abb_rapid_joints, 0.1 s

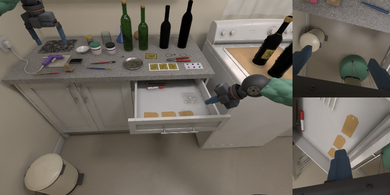R joints 74 86 -92 133 83 -42 -89, 570 -339 175, 33 48 -81, -61 -55 -57, 0. L joints 91 60 -77 98 92 -103 39, 785 412 401, 0 0 -100, 0 -100 0, 110. Torso joints 696. Camera 140 -5 694, 67 -3 -74, -5 -100 0
T_ROB_R: MoveAbsJ [74.1,85.7,-92.2,132.7,82.5,-41.9,-89.4], vmax, fine, tool0;
T_ROB_R: g_MoveTo 0.0;
T_ROB_L: MoveAbsJ [90.8,59.6,-77.1,98.4,92.2,-103.1,39.1], vmax, fine, tool0;
T_ROB_L: g_MoveTo 110.0;
Set_torso [696.0];

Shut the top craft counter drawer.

T_ROB_R: MoveAbsJ [70.5,92.0,-93.4,136.4,86.6,-34.9,-101.7], vmax, fine, tool0;
T_ROB_L: MoveAbsJ [90.8,59.5,-77.2,98.3,92.2,-103.1,39.0], vmax, fine, tool0;
